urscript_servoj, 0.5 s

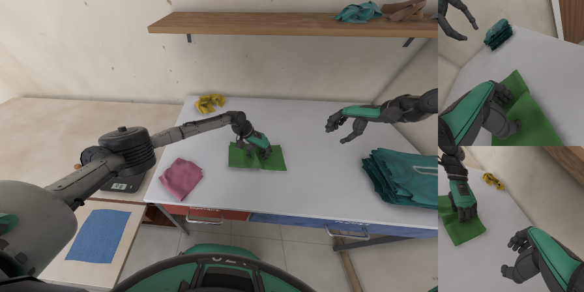R joints 114 82 -117 104 94 -45 -5, 500 -355 996, 1 0 -100, 90 43 1, 40, tips 15 20 124, 21 74 125, 4 74 125, -13 75 122, -27 77 109. L joints 67 8 -82 59 94 -52 -49, 503 -113 835, 0 -3 -100, -3 100 -3, 45, tips 15 -19 124, 21 -80 125, 4 -78 125, -12 -77 122, -28 -79 109. Torso joints 301. Base. Head 6 46. Camera 109 8 1353, 64 7 -76, 10 -99 -1
servoj([1.9859, 1.4303, -2.0394, 1.8211, 1.6424, -0.7819, -0.0917]) # right
rq_move(149) # right
set_thumb([0.015, 0.020, 0.124]) # right
set_index([0.021, 0.074, 0.125]) # right
set_middle([0.004, 0.074, 0.125]) # right
set_ring([-0.013, 0.075, 0.122]) # right
set_little([-0.027, 0.077, 0.109]) # right
servoj([1.1761, 0.1315, -1.4239, 1.0235, 1.6376, -0.9046, -0.8602]) # left
rq_move(136) # left
set_thumb([0.015, -0.019, 0.124]) # left
set_index([0.021, -0.080, 0.125]) # left
set_middle([0.004, -0.078, 0.125]) # left
set_ring([-0.012, -0.077, 0.122]) # left
set_little([-0.028, -0.079, 0.109]) # left
set_torso([0.301])
set_base([0.000, 0.000, 0.0000])
set_head([0.1010, 0.7987])

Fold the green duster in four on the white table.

servoj([1.9858, 1.4293, -2.0394, 1.8203, 1.6427, -0.7820, -0.0916]) # right
set_thumb([0.015, 0.019, 0.124]) # right
servoj([1.1738, 0.1318, -1.4231, 1.0222, 1.6363, -0.9056, -0.8605]) # left
rq_move(123) # left
set_thumb([0.015, -0.013, 0.125]) # left
set_index([0.021, -0.078, 0.126]) # left
set_middle([0.004, -0.078, 0.126]) # left
set_ring([-0.012, -0.077, 0.121]) # left
set_little([-0.028, -0.080, 0.109]) # left
set_base([0.000, 0.000, -0.0001])
